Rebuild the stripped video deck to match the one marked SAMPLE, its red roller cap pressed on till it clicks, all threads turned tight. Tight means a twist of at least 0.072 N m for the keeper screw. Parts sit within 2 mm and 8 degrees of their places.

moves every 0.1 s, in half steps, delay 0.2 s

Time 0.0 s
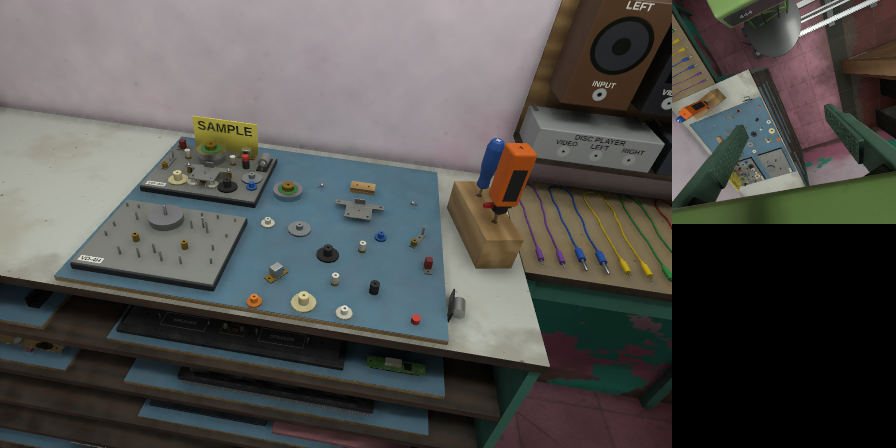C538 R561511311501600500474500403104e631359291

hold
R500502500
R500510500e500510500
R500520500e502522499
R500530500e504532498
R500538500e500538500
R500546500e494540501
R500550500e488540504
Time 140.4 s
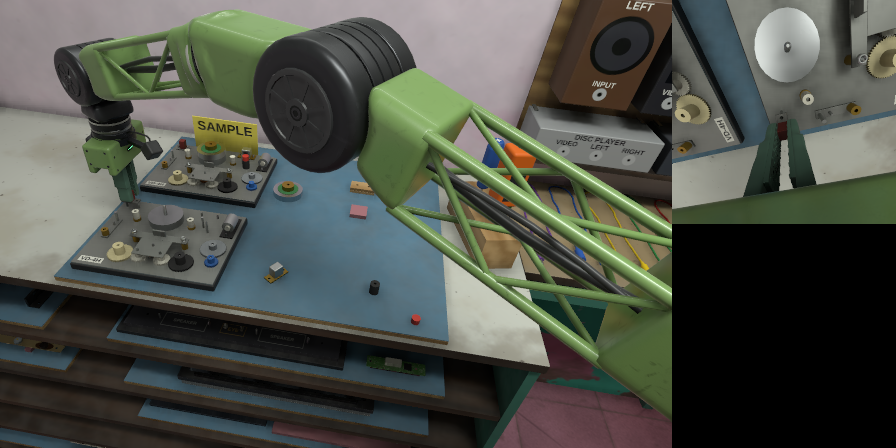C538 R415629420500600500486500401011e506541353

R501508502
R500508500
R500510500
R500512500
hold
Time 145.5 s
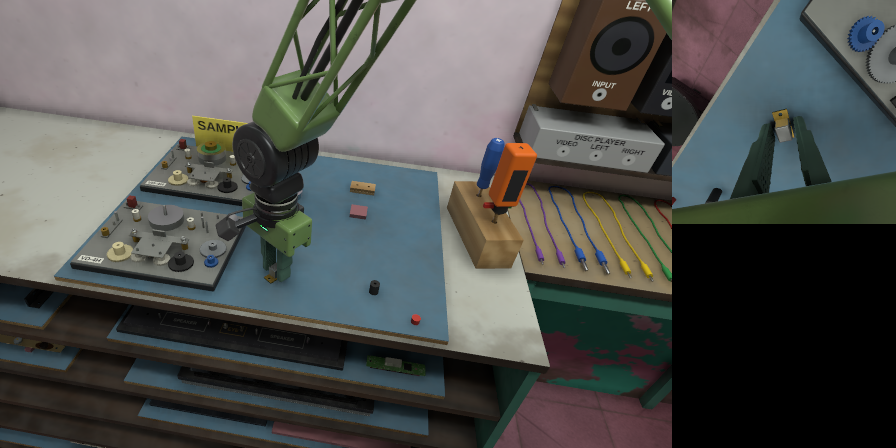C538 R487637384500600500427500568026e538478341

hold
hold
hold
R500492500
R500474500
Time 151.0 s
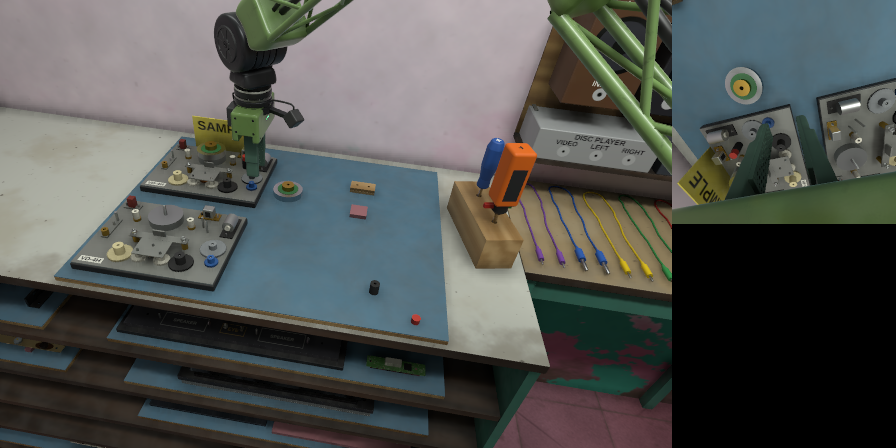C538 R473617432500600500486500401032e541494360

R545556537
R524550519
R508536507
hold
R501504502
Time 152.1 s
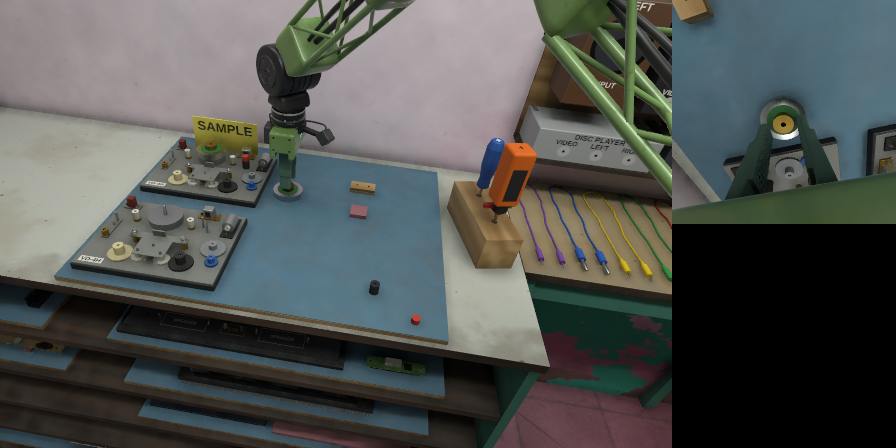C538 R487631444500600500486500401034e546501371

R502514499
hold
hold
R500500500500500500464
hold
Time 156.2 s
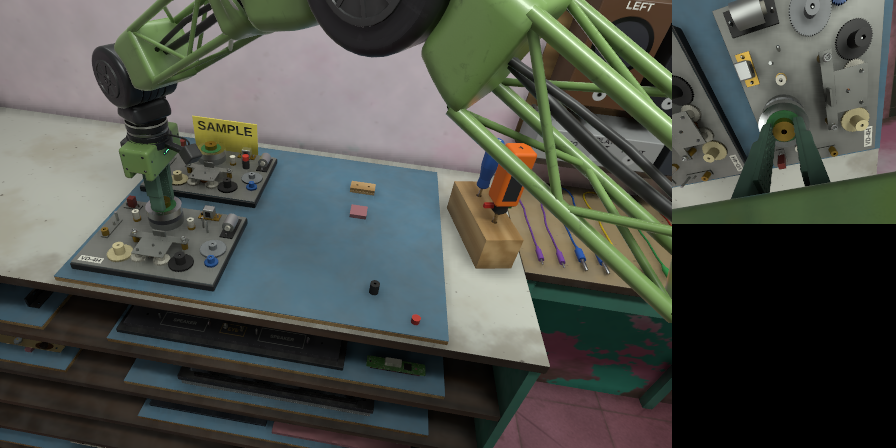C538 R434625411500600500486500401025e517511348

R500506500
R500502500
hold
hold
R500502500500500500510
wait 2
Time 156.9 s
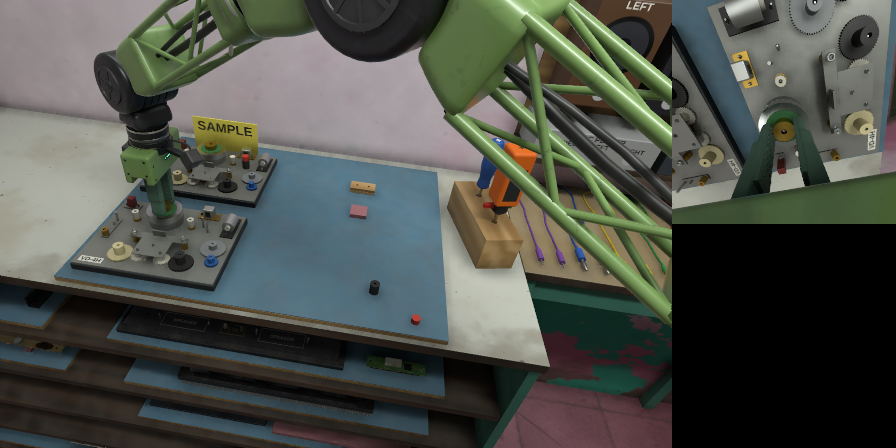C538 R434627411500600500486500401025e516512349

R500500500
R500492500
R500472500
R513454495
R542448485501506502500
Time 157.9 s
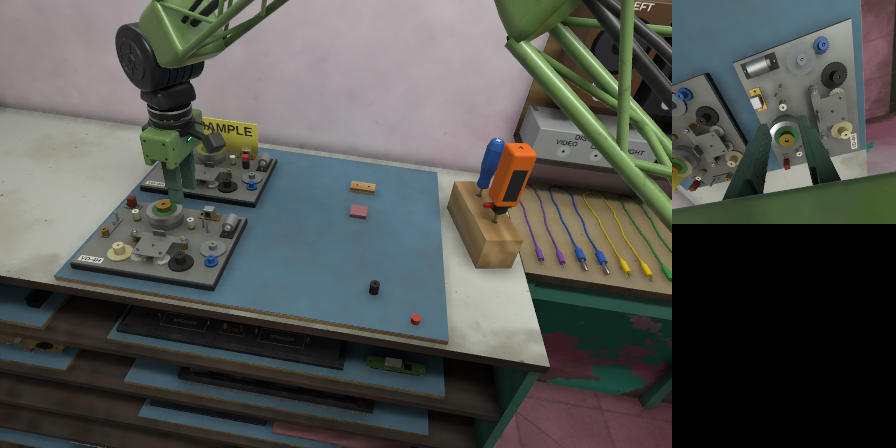C538 R448616406499600501479500402035e526493344

R598498463499516498500
R598500463499514498500
R601500464499514498500
R599500465500516500500
R598500463500516500500
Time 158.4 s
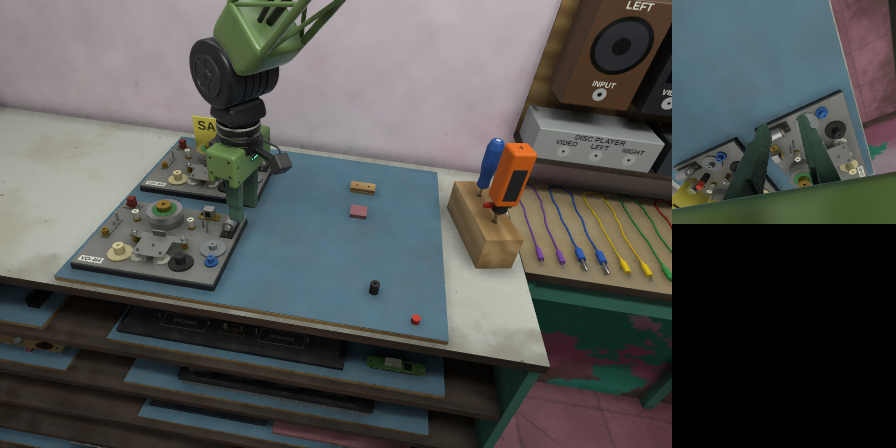C538 R475615396500600501464500407035e541474340

R598500463499516498500
R598504463497516499500
R598510463497516499500
R598518466499516498500
R591530467499514498500
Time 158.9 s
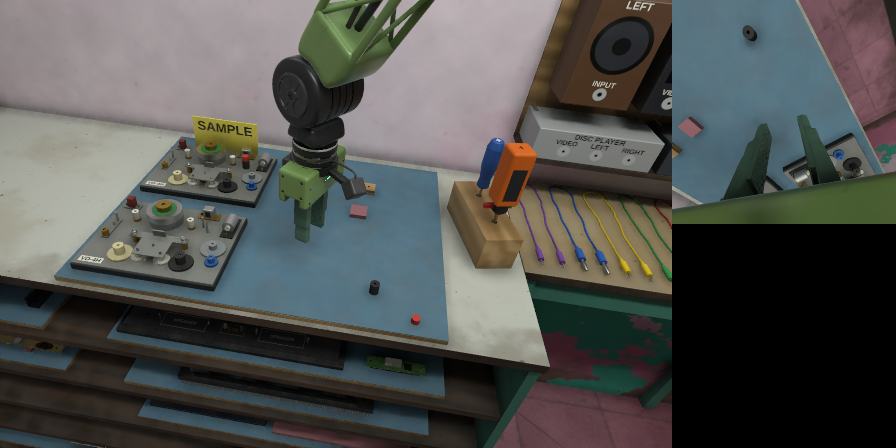C538 R503616386499600500450500413035e555461336

R582546470499512498500
R565554477500510500500
R535552486500506500500
R515538494
R504520498
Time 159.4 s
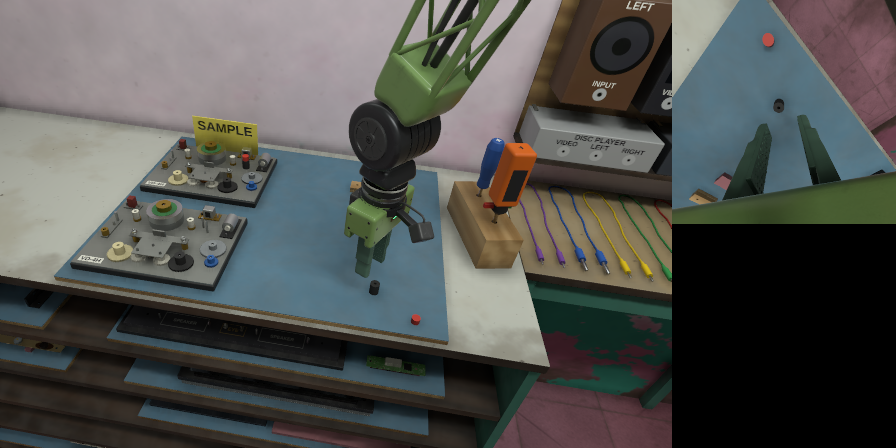C538 R527626378499600500439500420035e562459340

hold
hold
hold
hold
R500506500499500498491
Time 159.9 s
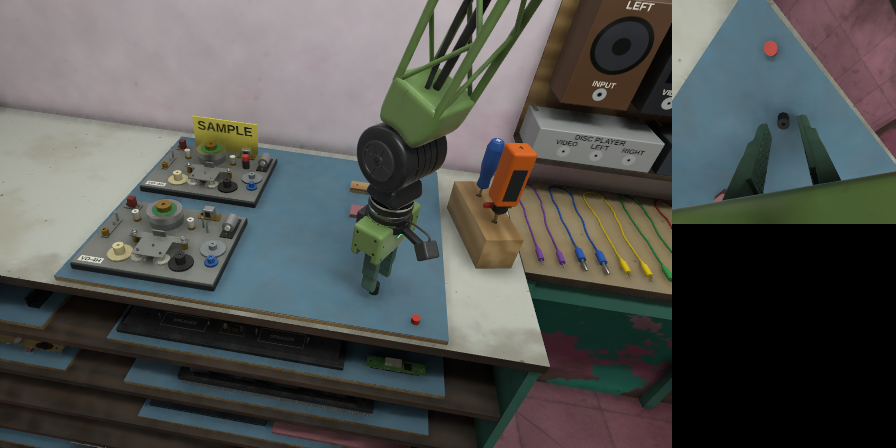C538 R529631377499600500439500421035e560462342

R501514502
R499520503
R500522500
R500520500
R500514500
R500506500
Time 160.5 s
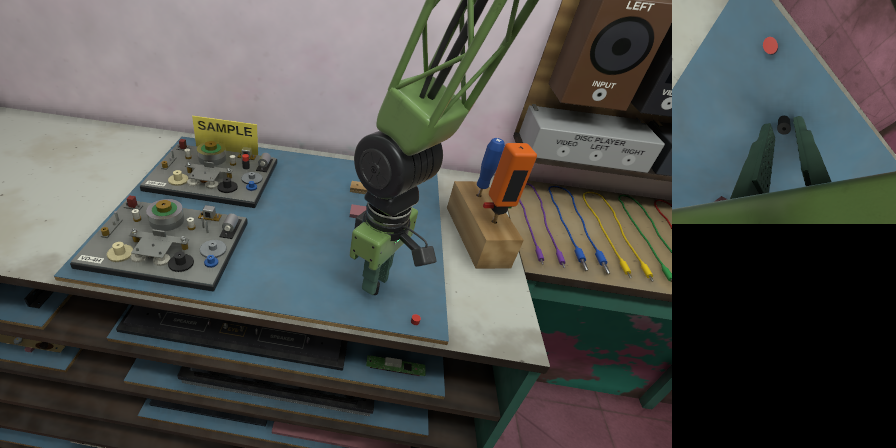C538 R529635377500600500439500421026e558465345

hold
hold
R500500500500500500474
hold
hold
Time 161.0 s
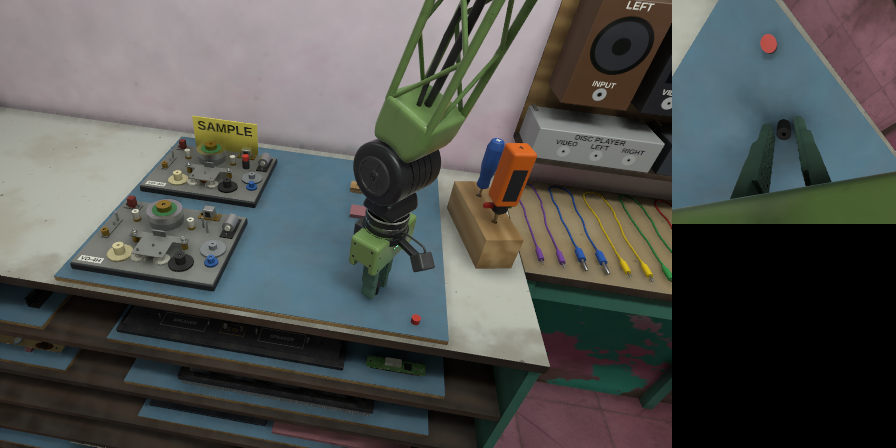C538 R529637377500600500439500421026e557466346

hold
hold
hold
R500496500
R500478500
R494458501
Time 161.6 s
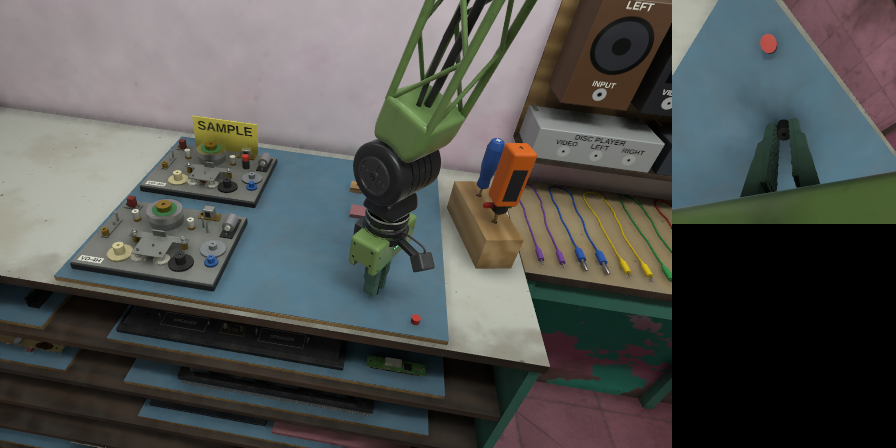C538 R529637377500600500439500421014e557466346

R470444512
R442444522
R420456529500500500500
R409472533
R403488536
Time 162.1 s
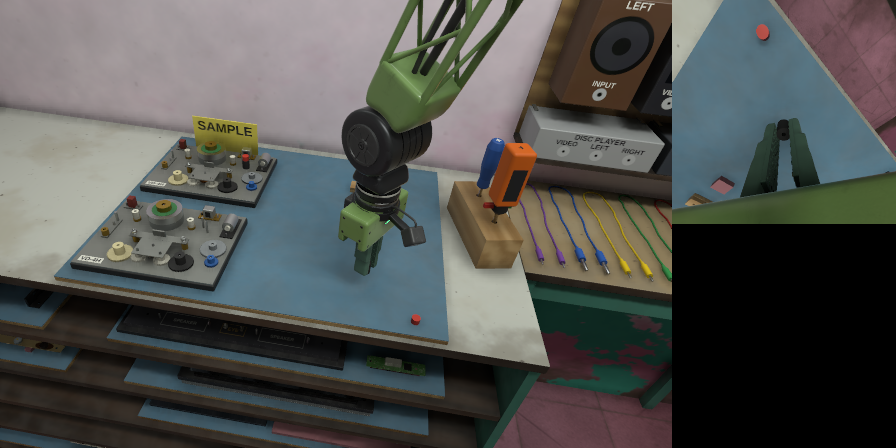C538 R522626380500600500439500421014e560460340

R404494537
R403498536
R403500536
R402500537
R402500537
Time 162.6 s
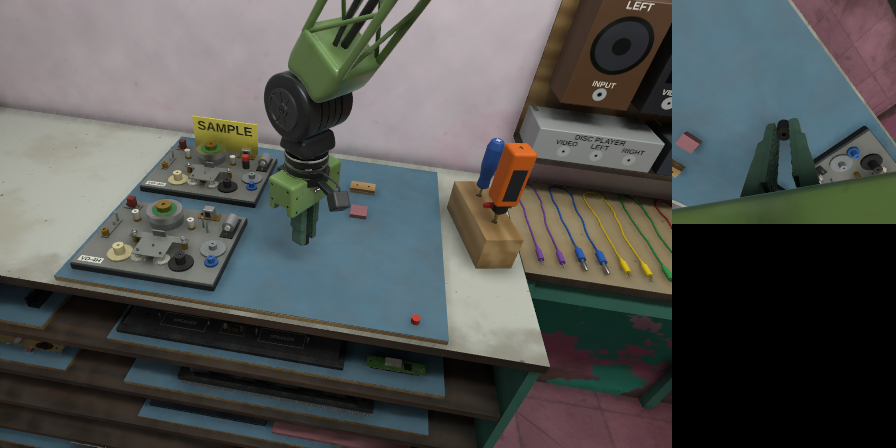C538 R496621389501600500439500421014e549468340

R403502536
R403502536
R405504535
R413506533
R438516524
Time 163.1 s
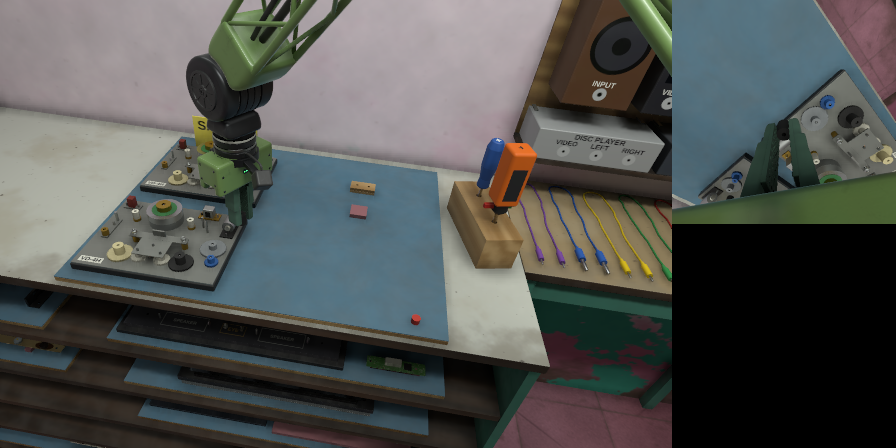C538 R468621399501600500439500421014e535482343

R466524513
R487516505
hold
hold
hold
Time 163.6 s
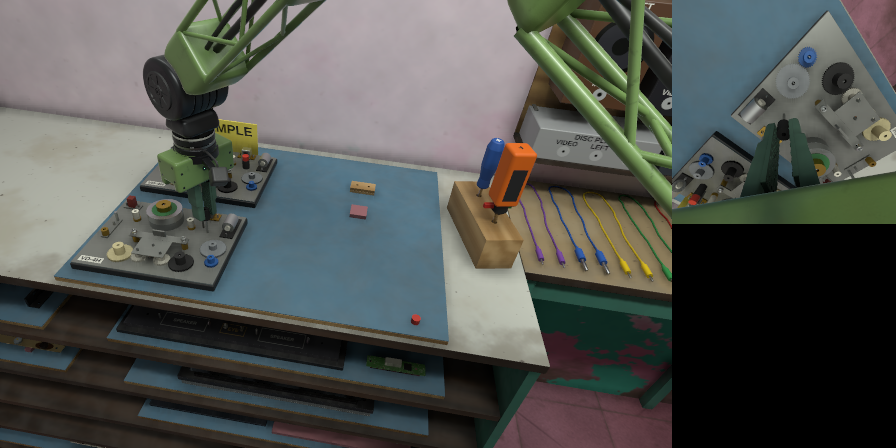C538 R454625404500600500439500421014e527494346

R501506502
R501510502
R500512500
R500510500
R500514500
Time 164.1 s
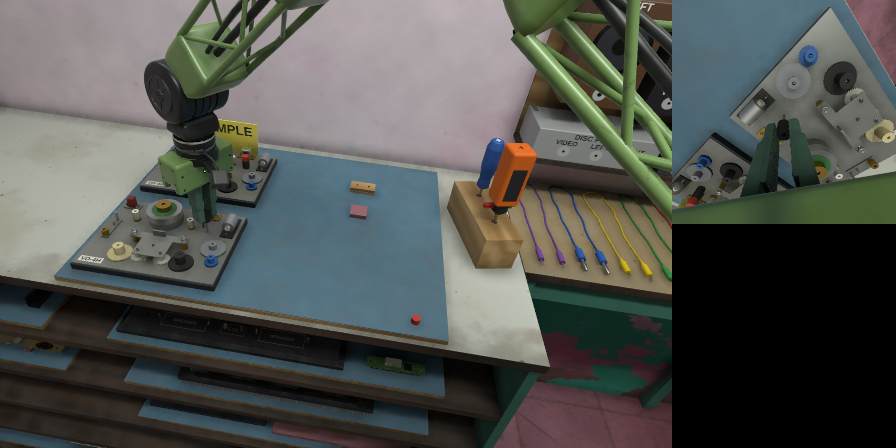C538 R454626404500600500439500421014e527494346

R500518500
R500520500
R500518500
R500516500
R500514500
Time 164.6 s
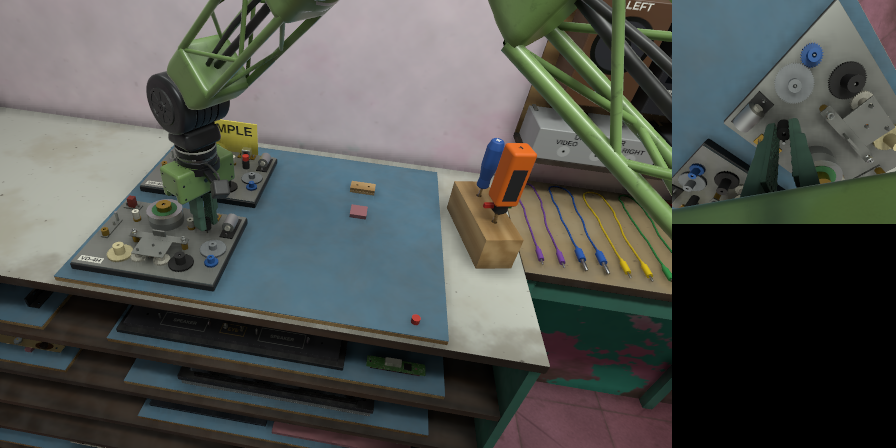C538 R454631404500600500439500421014e525497347

hold
hold
hold
R500502500500500500510
hold
hold
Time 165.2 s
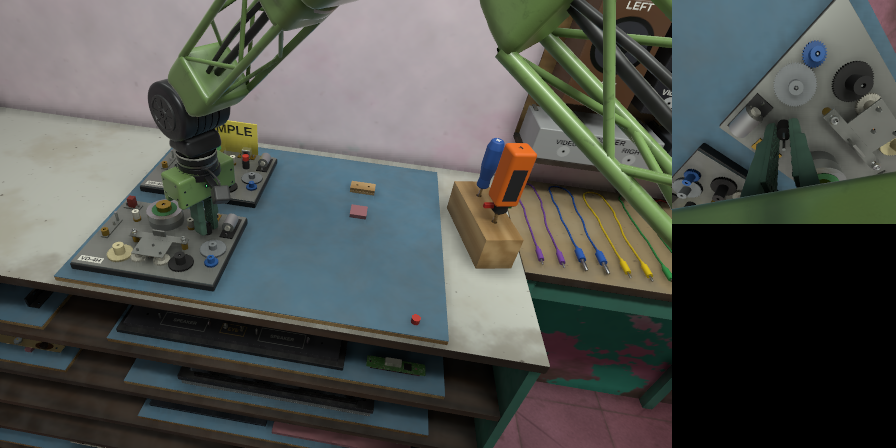C538 R454633404500600500439500421014e525498347

hold
R500488500
R500468500
R514452492500506500500
R540446481500514500500
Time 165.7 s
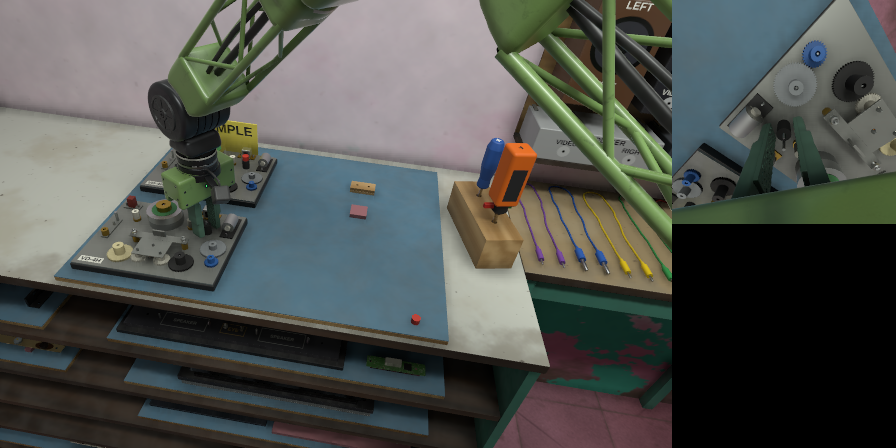C538 R454633404500600500439500421025e525498347

R565456470500520500500
R583478460500526500500
R590496457500530500500
R592498456500532500500
R595500456499532498500
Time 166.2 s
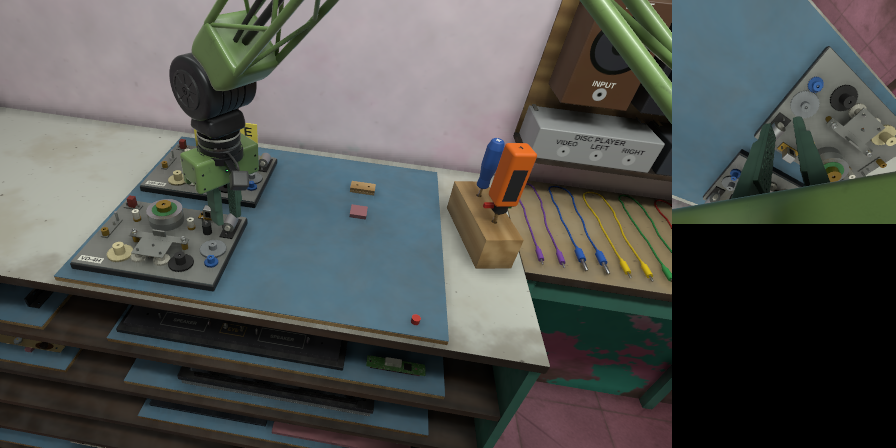C538 R467622398500600500428500431025e535482342

R595500456499530498500
R592500456499530498500
R592498456499532498500
R593500457498532501500
R595500456498530501500
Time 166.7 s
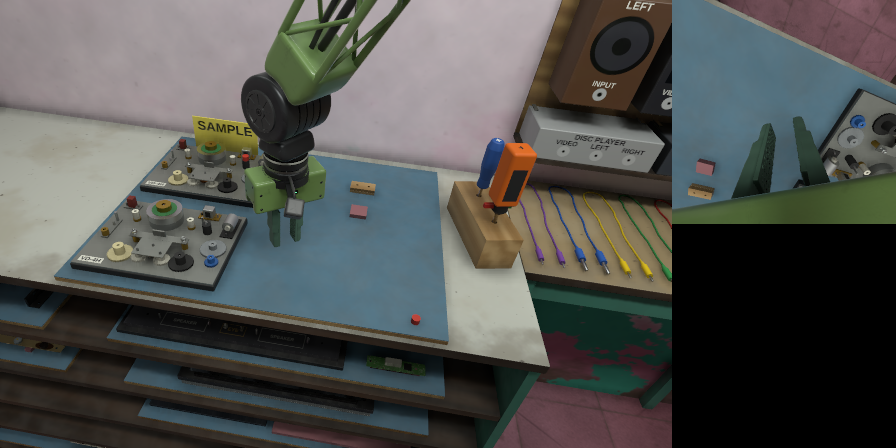C538 R491622387500600501412500453025e547468338

R594500455499530498500
R592500456499532498500
R595502456499532498500
R595504456499530498500
R588514457499528498500
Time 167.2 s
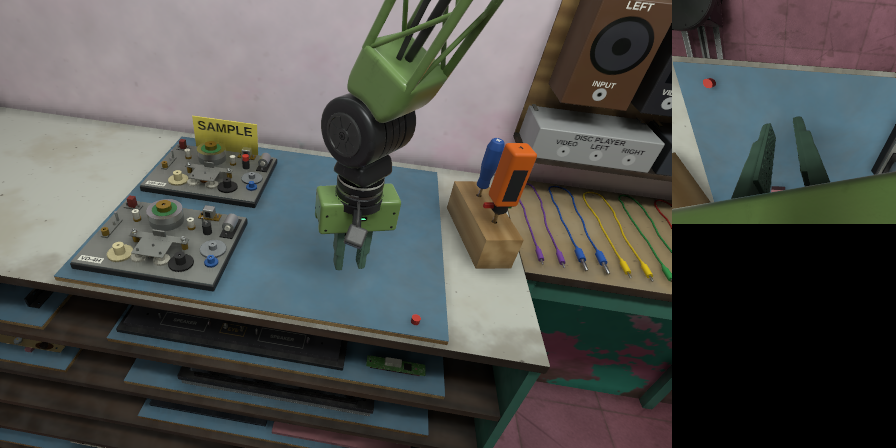C538 R519622374499600501401499485025e560457334

R583528460499528498500
R563538469500522500500
R536538483500512500500
R515530494
R504514498
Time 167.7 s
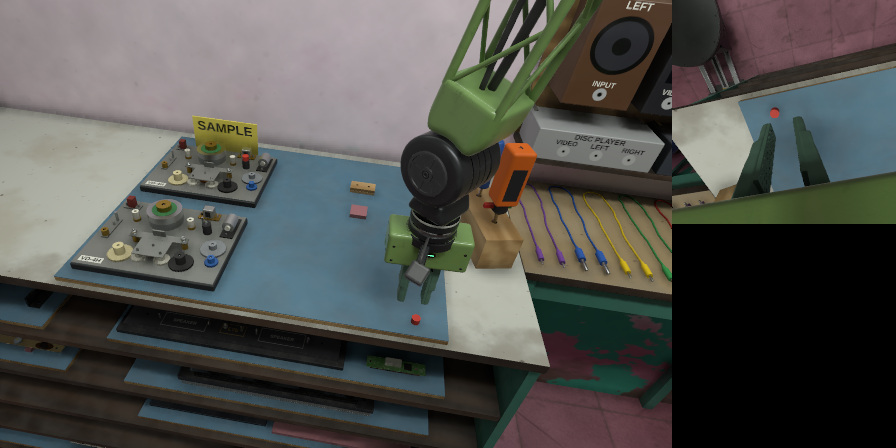C538 R542627363499600501401499512025e567454336

hold
hold
hold
hold
R500508500
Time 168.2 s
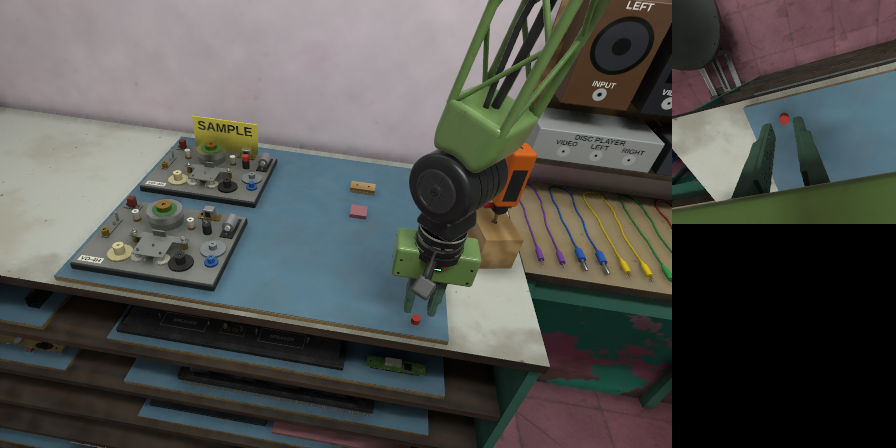C538 R544631362500600500401500513025e565456339

R500518500
R500526500
R500528500
R500524500
R500516500
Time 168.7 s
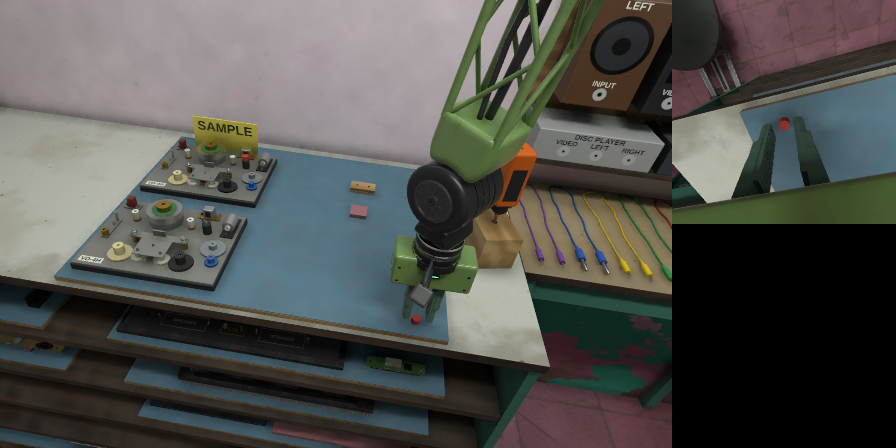C538 R544635362500600500401500513025e563459341

R500508500
hold
hold
R500500500500502500476
hold
hold
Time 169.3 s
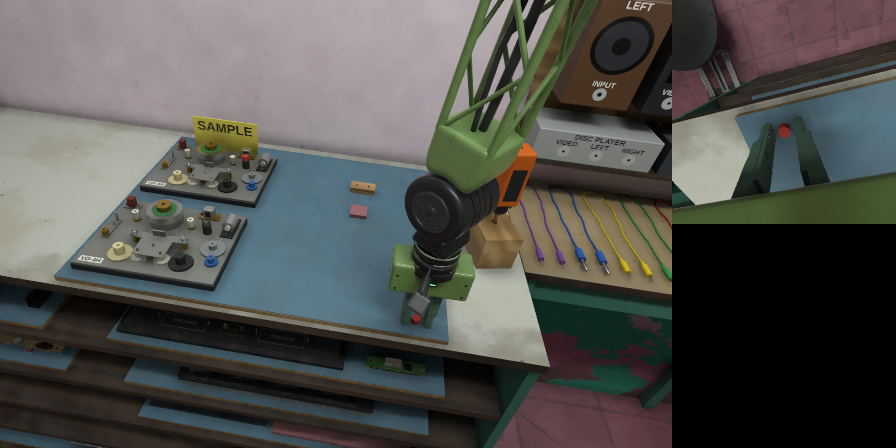C538 R544639362500600500401500513025e561462343

hold
hold
hold
R500496500
R498480501
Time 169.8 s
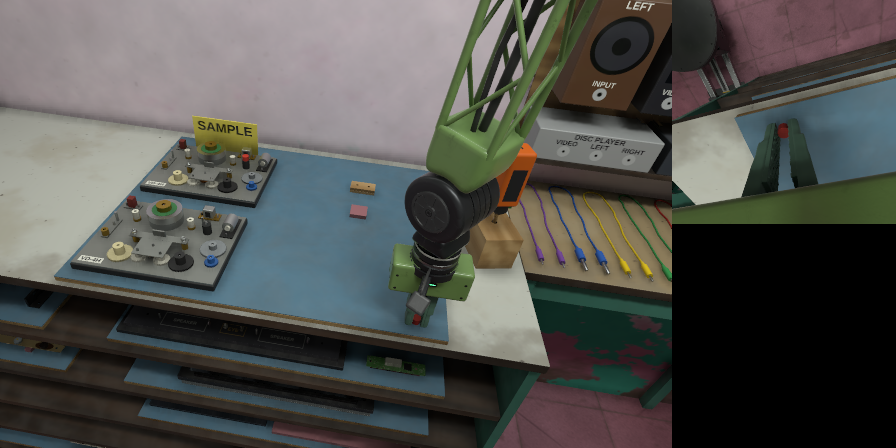C538 R544639362500600500401500514013e561462343

R495460503500498500500
R473446512500494500500
R448442526500488500500
R428456534499484498500
R417472540500482500500
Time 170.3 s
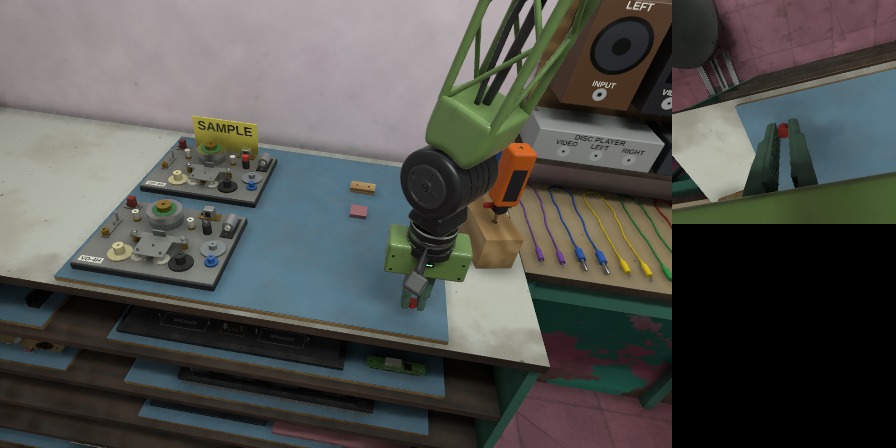C538 R540629364500600501401500511013e564457338

R410486543500482500500
R410492543501482502500
R408498544501482502500
R407500543500480500500
R409500542500480500500
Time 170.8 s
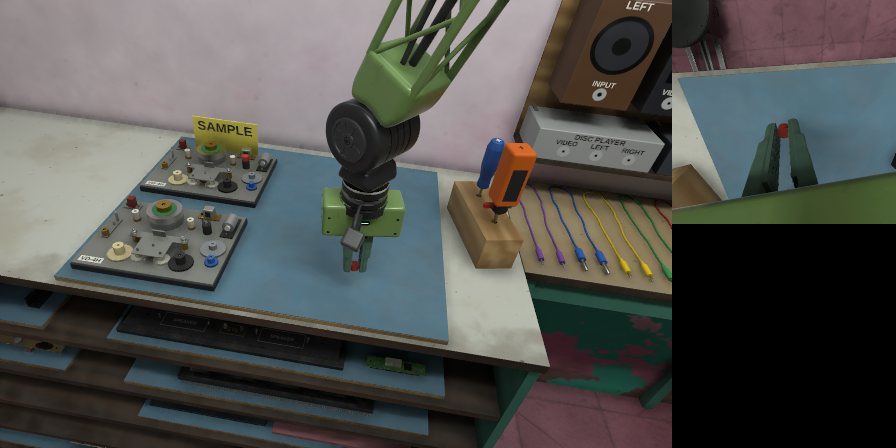C538 R519623374500600500400500495013e558458335

R410502543501482502500
R410500543501482502500
R408500544501482502500
R408502544501482502500
R407502543501480502500
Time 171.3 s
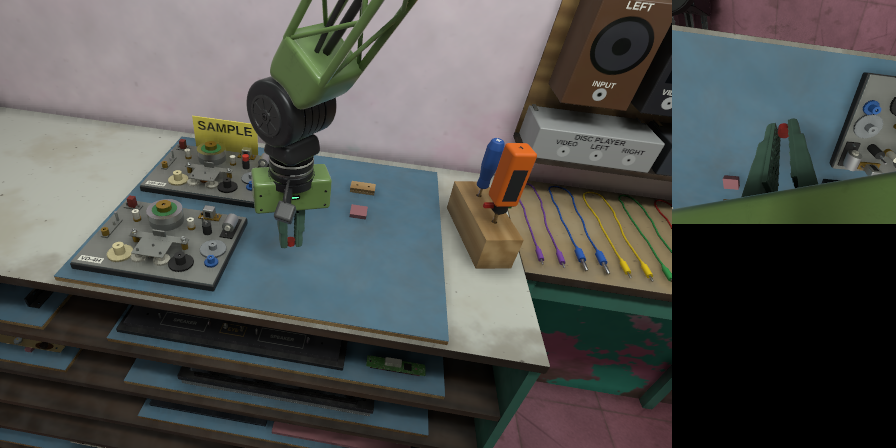C538 R490623387501600500403501475013e547469338

R409502542500480500500
R410500543500482500500
R412502543501482502500
R419508539501484502500
R442518527501488502500
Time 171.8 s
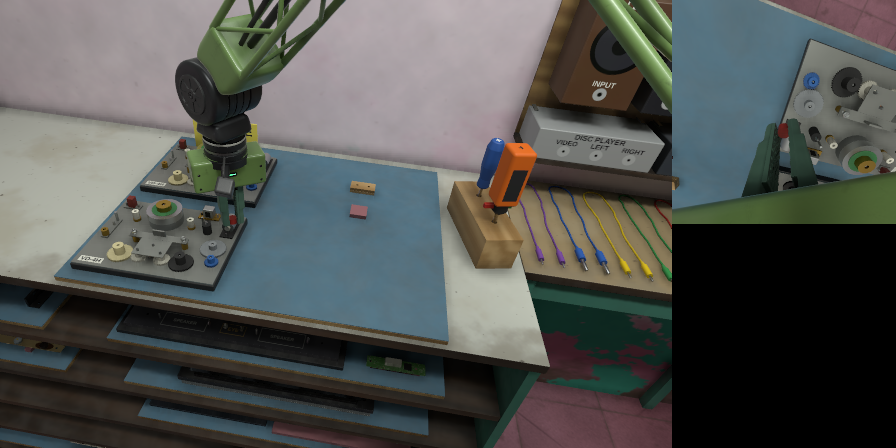C538 R465623399501600500409501458013e534483343

R469524514501492502500
R489514506
hold
hold
hold
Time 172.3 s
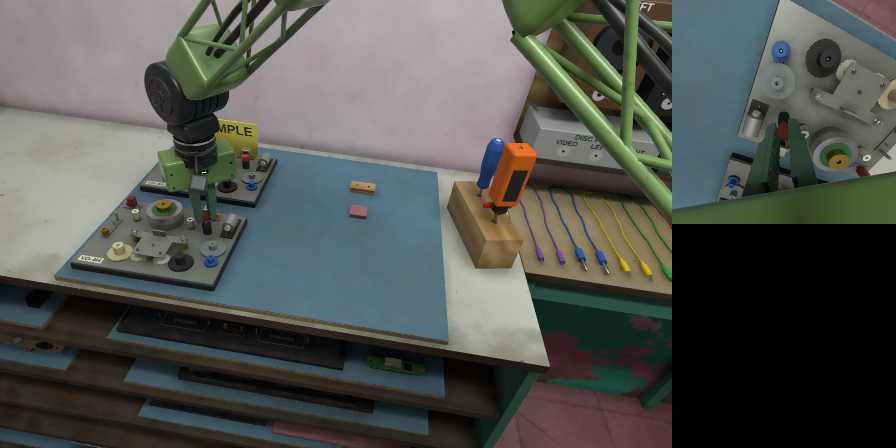C538 R454627404500600500413500450013e527495346

R500504500
R500508500
R500510500
R500510500
R500508500
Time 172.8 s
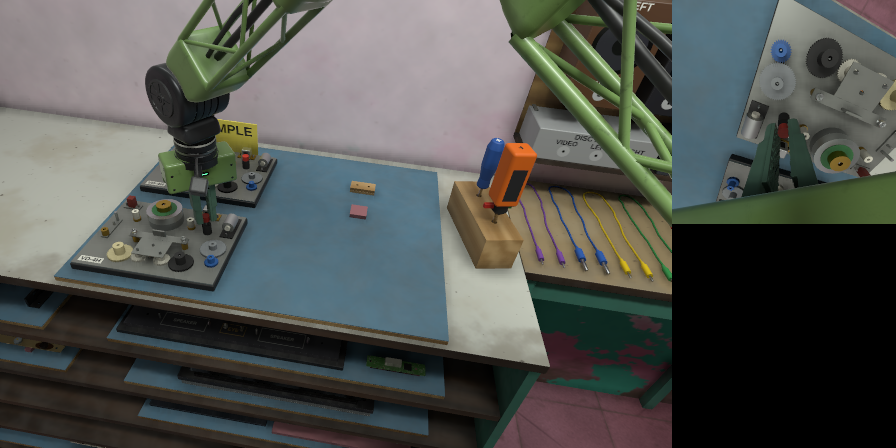C538 R454628404500600500413500451013e526495346

R500508500
R500508500
R500508500
R500510500
R500514500
R500514500
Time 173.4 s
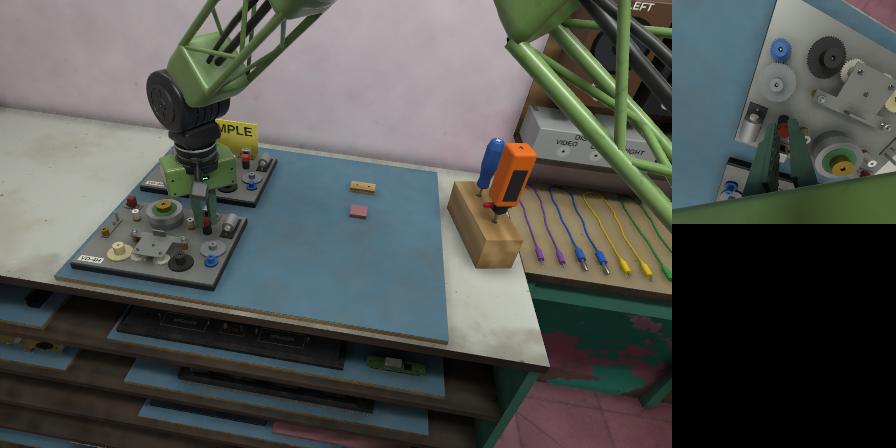C538 R454629404500600500413500451013e526496347

R500516500
hold
hold
R500512500
R500506500
R500502500
R500496500
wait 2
R500496500500500500514
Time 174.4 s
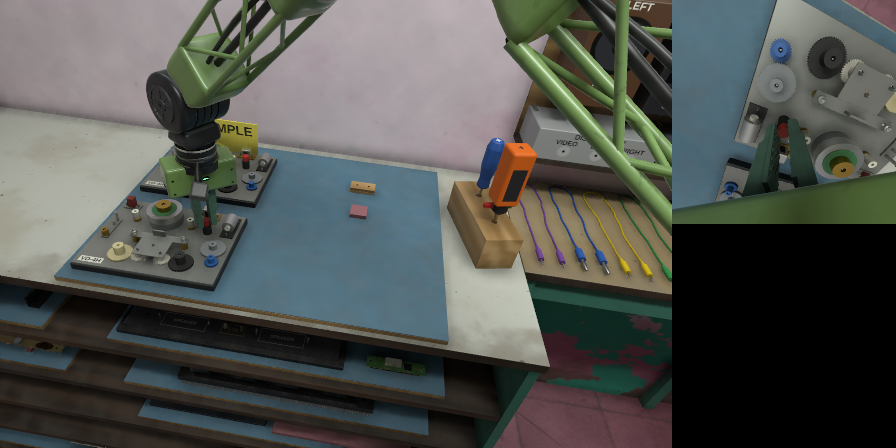C538 R454630404500600500413500451013e526496346

hold
hold
hold
hold
hold
R500488500
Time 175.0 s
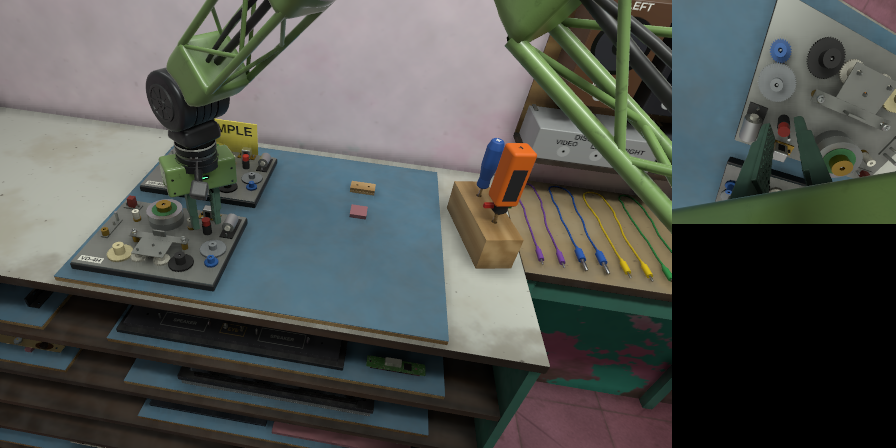C538 R454629404500600500413500451027e526496346

R500468500
R502442499
R504418500
R512404501500502500500
R519398501
R529402503500502500500
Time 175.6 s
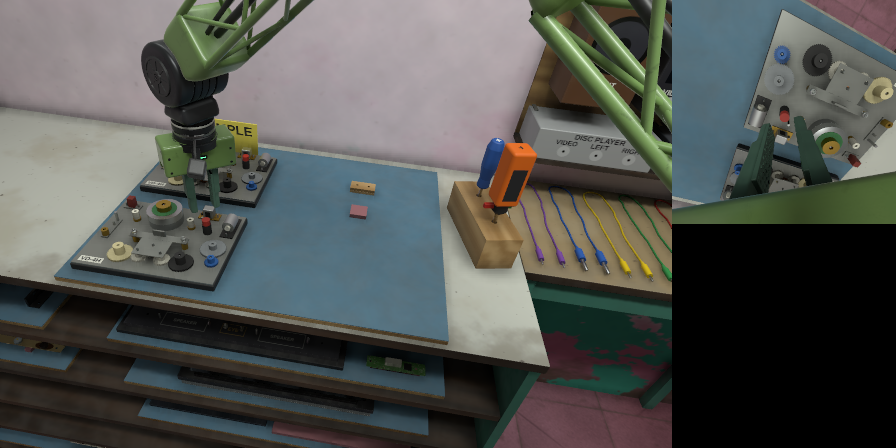C538 R454617404500600500413500451027e529489344

R541406501499504498500
R553412501499506498500
R564420505500506500500
R575430505500506500500
R583440503500508500500
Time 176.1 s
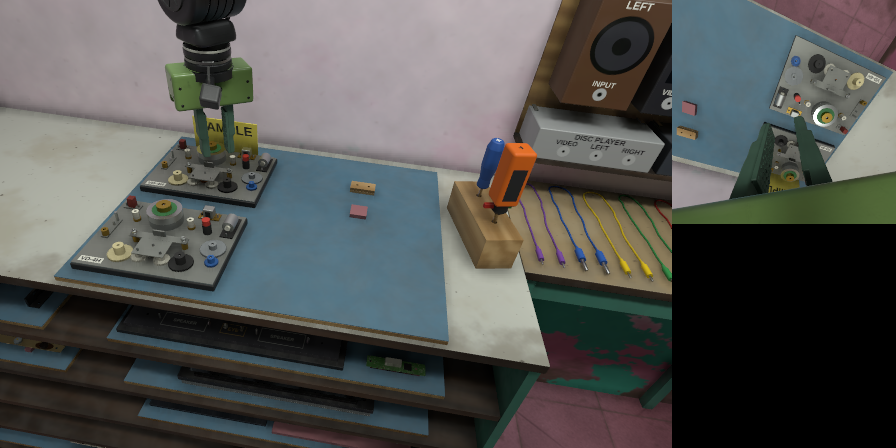C538 R464590405500600500411500454027e542472338

R590450504499508498500
R595458504499508498500
R598470505499510498500
R602476505500510500500
R603482506500510500500
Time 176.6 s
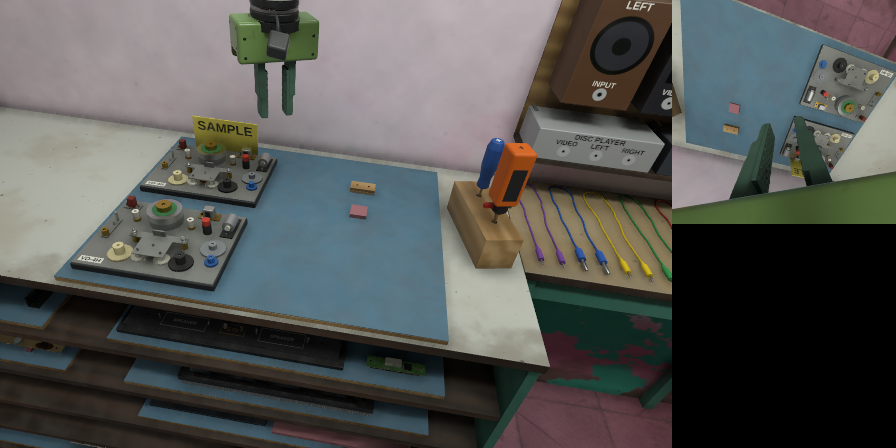C538 R488574406500600501408500460027e560456334

R602488505499510498500
R602496505499508498500
R605496505500508500500
R605496505500510500500
R602500505499510498500
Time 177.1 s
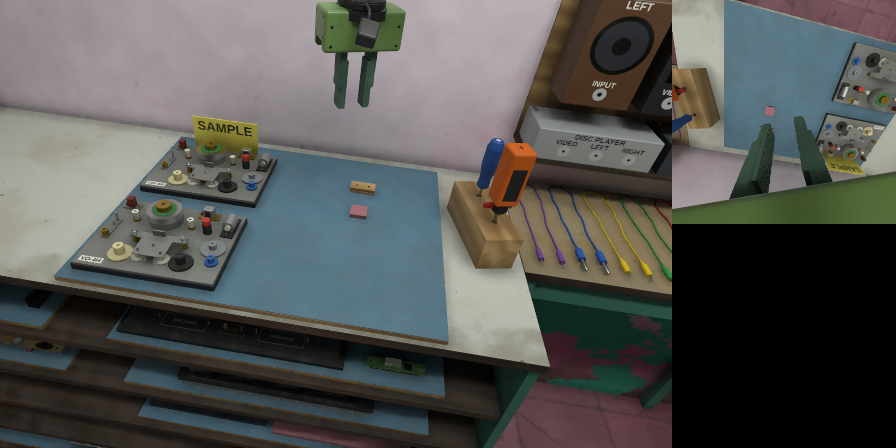C538 R516570408500600500405500469027e578445331

R604500504499510498500
R605500505499510498500
R605500505499510498500
R603500506500510500500
R605500505500510500500
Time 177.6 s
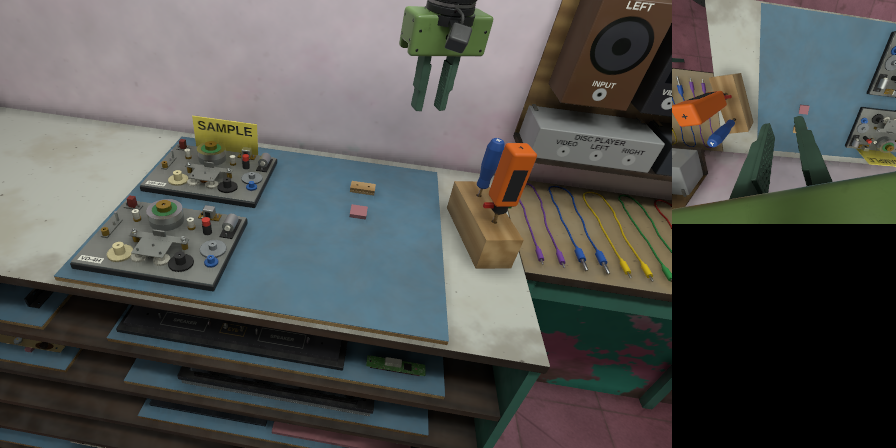C538 R546570409500600500402500478027e595438329

R605504505499510498500
R599514504501508497500
R593526505502508499500
R573534504500506500500
R542538502499504498500
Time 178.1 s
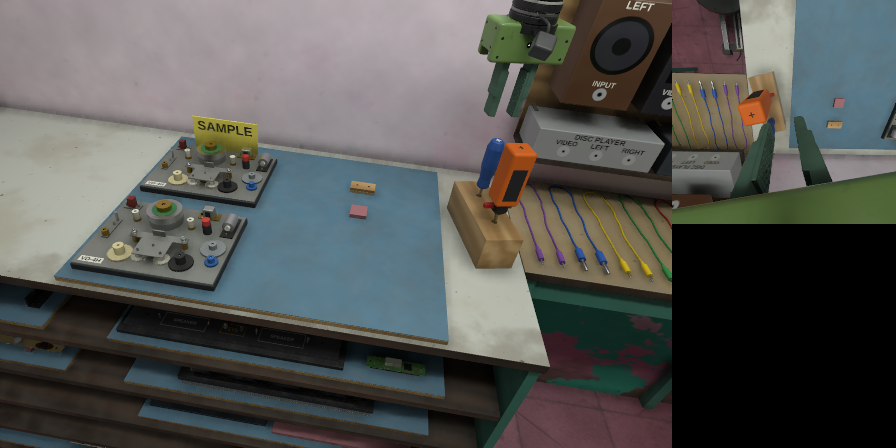C538 R574571411500600500401500487027e609434328

R516530500
R504512500
hold
hold
hold
